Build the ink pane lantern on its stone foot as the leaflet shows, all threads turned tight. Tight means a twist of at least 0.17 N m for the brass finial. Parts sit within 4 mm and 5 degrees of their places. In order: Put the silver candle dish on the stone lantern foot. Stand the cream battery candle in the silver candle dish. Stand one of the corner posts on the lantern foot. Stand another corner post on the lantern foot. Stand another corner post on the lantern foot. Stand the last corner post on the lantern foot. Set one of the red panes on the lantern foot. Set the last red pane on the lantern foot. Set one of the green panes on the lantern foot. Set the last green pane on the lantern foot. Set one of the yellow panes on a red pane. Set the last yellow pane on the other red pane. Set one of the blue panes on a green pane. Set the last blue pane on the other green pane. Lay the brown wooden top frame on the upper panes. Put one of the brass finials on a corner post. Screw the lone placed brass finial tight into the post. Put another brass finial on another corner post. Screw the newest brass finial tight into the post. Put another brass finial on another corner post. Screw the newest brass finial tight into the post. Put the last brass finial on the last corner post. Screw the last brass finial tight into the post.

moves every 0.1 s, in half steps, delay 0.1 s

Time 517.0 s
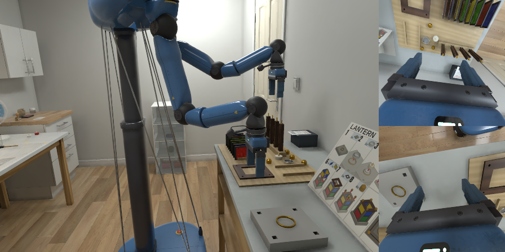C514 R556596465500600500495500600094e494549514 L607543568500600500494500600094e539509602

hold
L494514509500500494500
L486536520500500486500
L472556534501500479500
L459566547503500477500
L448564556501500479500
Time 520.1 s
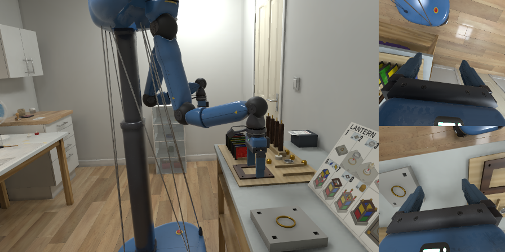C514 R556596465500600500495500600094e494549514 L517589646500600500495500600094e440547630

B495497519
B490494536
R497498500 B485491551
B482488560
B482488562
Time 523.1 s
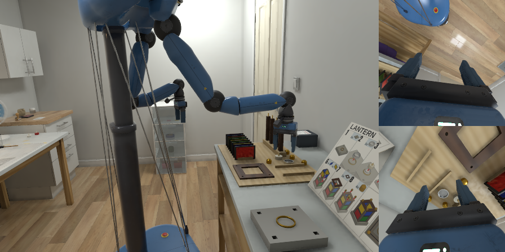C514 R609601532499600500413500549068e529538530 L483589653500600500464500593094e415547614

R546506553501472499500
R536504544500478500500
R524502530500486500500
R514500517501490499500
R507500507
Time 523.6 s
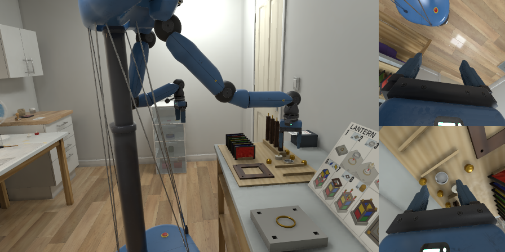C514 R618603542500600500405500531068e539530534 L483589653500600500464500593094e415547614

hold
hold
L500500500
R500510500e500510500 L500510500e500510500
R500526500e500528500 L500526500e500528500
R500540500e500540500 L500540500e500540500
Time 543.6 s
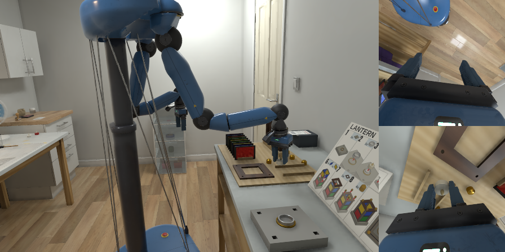C514 R597610512510599510433500574035e512559521 L483601653500600500464500593094e415560614

R467492394497522500500
R467492394497522500500
R467494394500522500500
R468494396500522500500
R468494396499522501500
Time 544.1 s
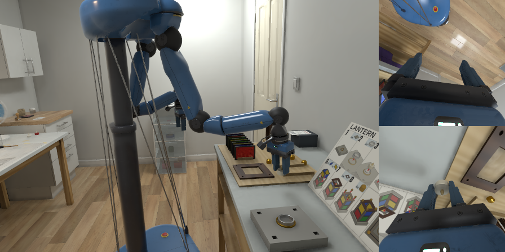C514 R587609483512599507450500587035e509559513 L483601653500600500464500593094e415560614

R467492394499522501500
R467492394500522500500
R467492394500524500500
R467492394497524500500
R467492394497522500500
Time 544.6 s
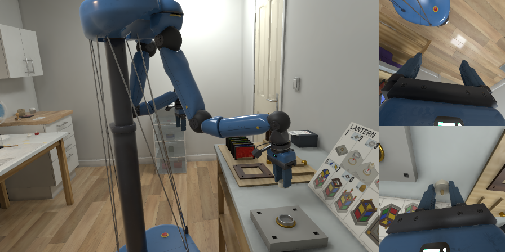C514 R578607453513599505470500595035e510555501 L483601653500600500464500593094e415560614

R467492394499522501500
R468494398500522500500
R471496404500520500500
R475500420499516501500
R480506438497512500500
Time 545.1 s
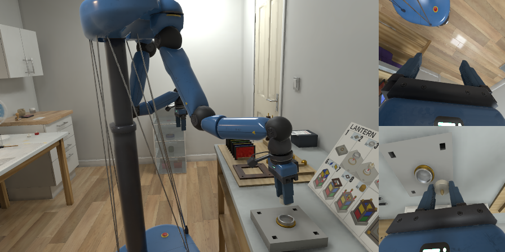C514 R570605425513599502490499599035e513548486 L483601652500600500464500593094e415560614

R487514462499508499500
R494516483500504500500
hold
R500502500
hold
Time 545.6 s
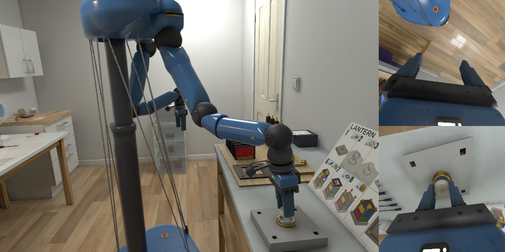C514 R567609418513599501495500600035e513545482 L483601653500600500464500593094e415560614

hold
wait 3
R499502501
R499506501
R499508501500502500500
R499510501
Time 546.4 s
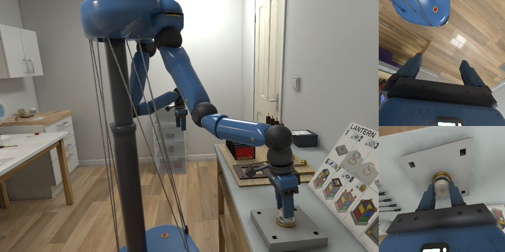C514 R567610418513599501495500600035e513545483 L483601653500600500464500593094e415560614

R499510501
R499510501
R500508500
R500508500
R500510500
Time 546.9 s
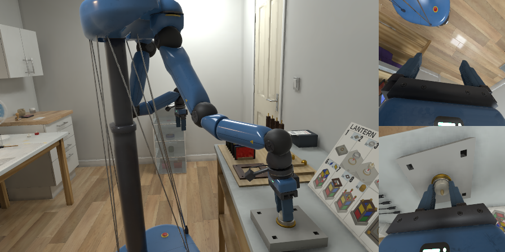C514 R567613418513599501496500600035e513545483 L483601653500600500464500593094e415560614

R500510500
R500506500
hold
hold
R500502500500500500513
hold
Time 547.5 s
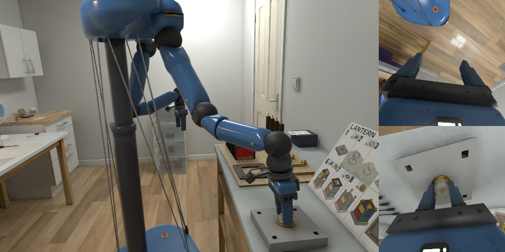C514 R567614418513599500496500600035e513545482 L483601653500600500464500593094e415560614

hold
hold
hold
hold
hold
hold
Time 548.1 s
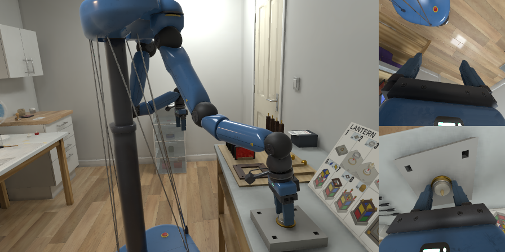C514 R567614418513599501496500600048e513545482 L483601653500600500464500593094e415560614

hold
R500472500
R500446506500500500497
R504446527
R512456551501500499500
R520472579500500497500
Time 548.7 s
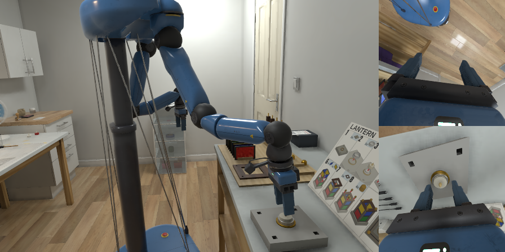C514 R568605422514599500496500600048e511549487 L483601652500600500464500593094e415560614

R525484600
R526490607501500499500
R528492606
R529494607501500496500
R529494604
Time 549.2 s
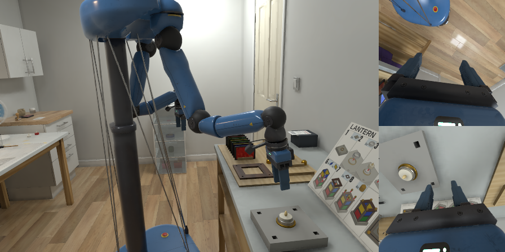C514 R575600450516599500496501600045e507557504 L483601653500600500464500593094e415560614

R529494604
R530492606501500499500
R532492604501500496500
R532494604
R533494606
